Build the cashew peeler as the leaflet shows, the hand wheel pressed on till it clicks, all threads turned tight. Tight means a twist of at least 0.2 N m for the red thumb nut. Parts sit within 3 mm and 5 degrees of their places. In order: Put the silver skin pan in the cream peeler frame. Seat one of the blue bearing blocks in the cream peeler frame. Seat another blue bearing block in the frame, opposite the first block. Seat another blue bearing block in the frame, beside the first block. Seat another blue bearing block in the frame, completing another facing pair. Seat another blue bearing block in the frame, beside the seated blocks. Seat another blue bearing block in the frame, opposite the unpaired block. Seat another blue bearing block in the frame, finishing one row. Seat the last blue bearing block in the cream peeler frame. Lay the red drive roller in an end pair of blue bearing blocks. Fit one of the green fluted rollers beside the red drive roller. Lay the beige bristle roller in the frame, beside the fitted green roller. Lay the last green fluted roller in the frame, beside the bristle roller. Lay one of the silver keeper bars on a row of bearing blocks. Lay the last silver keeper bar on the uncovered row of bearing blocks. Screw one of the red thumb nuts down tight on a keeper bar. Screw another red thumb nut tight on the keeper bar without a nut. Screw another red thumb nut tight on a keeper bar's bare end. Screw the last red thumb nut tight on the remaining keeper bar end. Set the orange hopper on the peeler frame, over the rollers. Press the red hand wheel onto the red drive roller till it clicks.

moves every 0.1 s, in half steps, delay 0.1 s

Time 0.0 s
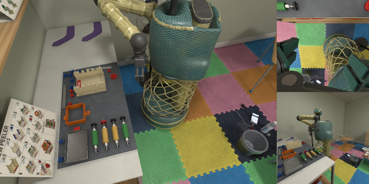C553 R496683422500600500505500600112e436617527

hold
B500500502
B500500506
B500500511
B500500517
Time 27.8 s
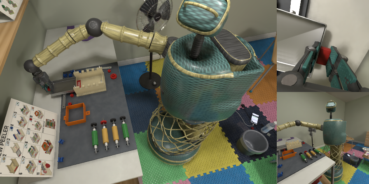C553 R319736438501600500403501476026e423644488

R525498505
R549498512
R568494517e528460565
R582494518e531462573
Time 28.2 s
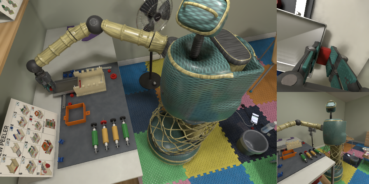C553 R324736439500600500403500475026e425640493

R590496522
R593498522
R595498521
R592500520e537472560
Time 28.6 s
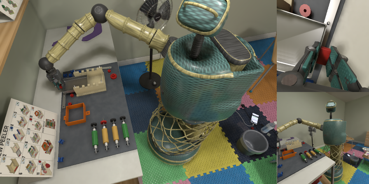C553 R343736444499600500403499476026e433630509

R582502518
R569508518
R553508514
R539506510
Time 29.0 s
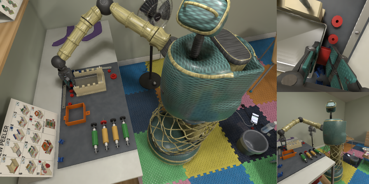C553 R361737448500600500403500475026e441624520

R521502503
hold
hold
hold
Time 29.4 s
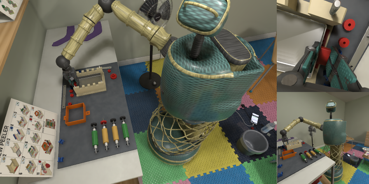C553 R366738450500600500403500475026e443623523

hold
hold
hold
R500498497
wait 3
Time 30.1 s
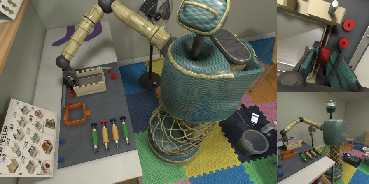C553 R366738449501600500403501475026e442623523

R503500500
R505502503
R507504505
R504504502
R503504500
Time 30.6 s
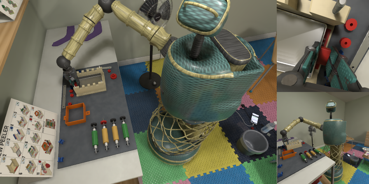C553 R367739450500600500403500475026e443623523

R502504499
R502504499
R500498500
hold
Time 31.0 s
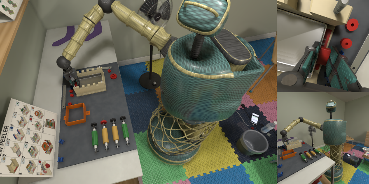C553 R367740450501600500403501475026e442623523

hold
R502498499
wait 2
R502498499500500500510
hold
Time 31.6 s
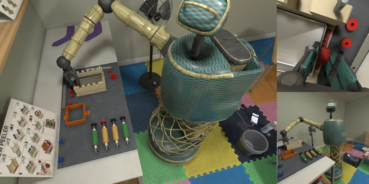C553 R367740450501600500403501475026e442623523

hold
R500500500
R500492500
R500466500
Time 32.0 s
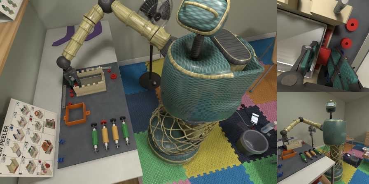C553 R367739450501600500403501475036e443623523

R498442501500508500500
R492424506500530500500e521466506
R480422516500552500500e521464503
R461434532500562500500e516470497
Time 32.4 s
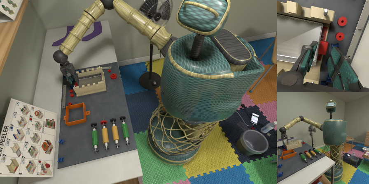C553 R365726451500600500400500491036e446618524

R449456545502566499500e504484492
R438480554502568499500
R433502557500566500500
R433510557501566502500
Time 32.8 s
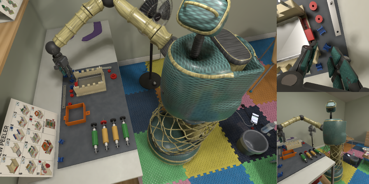C553 R353718462501600499409501541036e447614523

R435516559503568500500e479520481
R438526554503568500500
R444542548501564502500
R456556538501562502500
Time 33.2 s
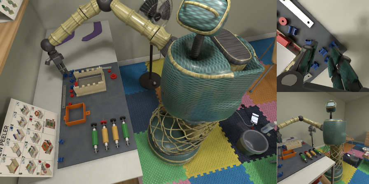C553 R337725475501600499446501584036e441620517

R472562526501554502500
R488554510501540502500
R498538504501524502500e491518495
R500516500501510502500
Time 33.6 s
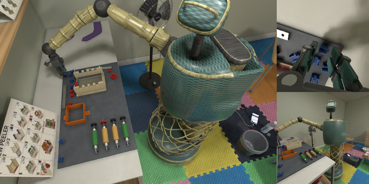C553 R333735479501600500473501596036e437625513

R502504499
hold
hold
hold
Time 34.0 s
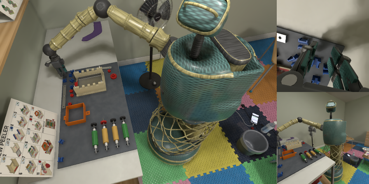C553 R333737479500600500476500597036e436626513

R504490489500498500500
R507482476500496500500
R508488462500490500500
R510500456500486500500
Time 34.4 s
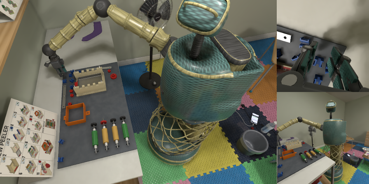C553 R334735476500600500473500596036e437624512

R510508461500488500500
R507508471500492500500
R504502483
R502498493
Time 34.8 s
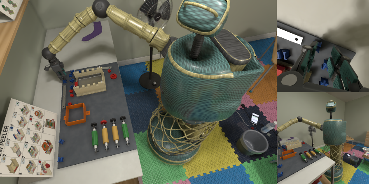C553 R336736468500600500466500594036e436624509

hold
hold
R501492492
R504486483
R505496478
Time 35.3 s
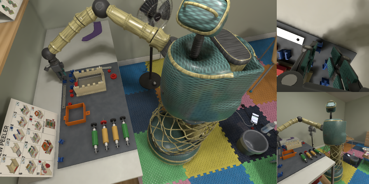C553 R336736467500600500466500594036e436623508

R505508481500502500500e496504495
R503512487
hold
hold
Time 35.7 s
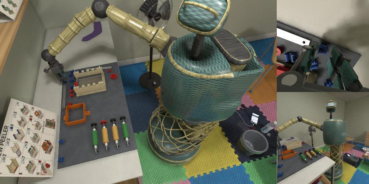C553 R337737464500600500467500594036e435623507

hold
R500510500
R501524502
R501530502
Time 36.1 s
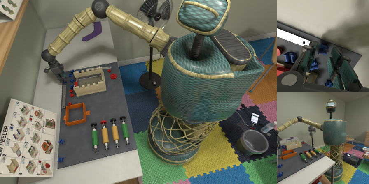C553 R337737464500600500467500594036e435623507

R502526499
hold
hold
R500498500
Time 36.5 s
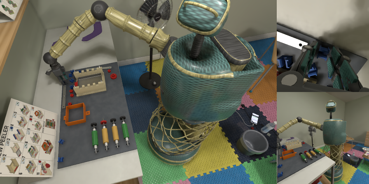C553 R337743464500600500467500594036e434626506

hold
hold
hold
R502498499501500502475
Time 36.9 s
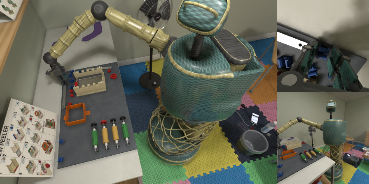C553 R337743464500600500467500594036e434626506

hold
R502498499500500500500
hold
R500486500
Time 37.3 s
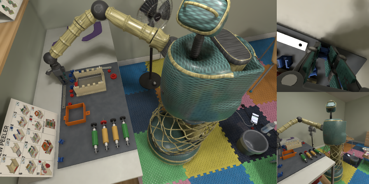C553 R337742464500600500467500594023e434626506

R502464499
R510436500500502500500e520468515
R523418502500504500500
R536410506500504500500
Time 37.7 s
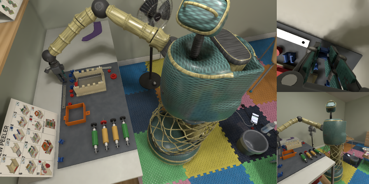C553 R339733464499600500468500595023e438618509

R554414510499504498500
R570424513500504497500e557438544
R582436518500504497500e563442549
R589450517500504497500e566446549
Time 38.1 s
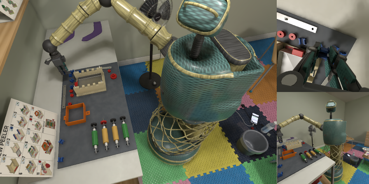C553 R349717466499600500470500595023e447607515

R595462518500504497500e567452551
R585486515500504497500e554466541
R565524514500504497500e530488527
R539548507502504499500e506504513
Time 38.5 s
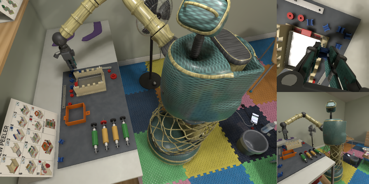C553 R368709471499600499473500596023e461597526

R518550503
R506532501
R502512499
hold
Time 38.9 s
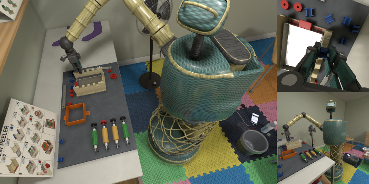C553 R373718472500600500475500597023e461598527

hold
R501502502
R501504502499502498500
R503506500
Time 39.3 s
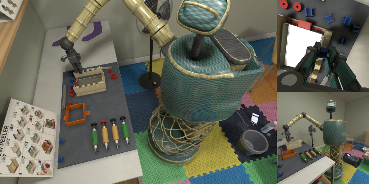C553 R374719472500600500475500597023e461598527

R502506499
R500506500
R500506500
R502508499
